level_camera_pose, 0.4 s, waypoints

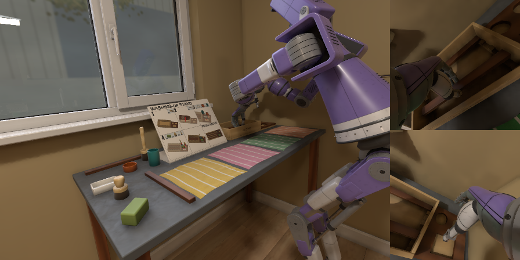R 418 156 1422, 0 100 0, -52 1 85, 88, tips 15 -5 125, 21 98 125, 4 99 125, -12 99 122. L 287 273 1265, 3 99 -17, 57 -15 -80, 19, tips 15 -28 125, 21 -62 125, 4 -63 126, -12 -60 121. Base. Camera 329, -2 21 98, 100 8 0
R604539606500600500448501585088t500500500i500500500m500500500r500500500 L572568566503599483557485420019t500500500i500500500m500500500r500500500 B500500500

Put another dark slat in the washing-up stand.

Rt500501500i500499500m500499500 L572570566503599483557485419004t500486496i500508498m500505498r500501499
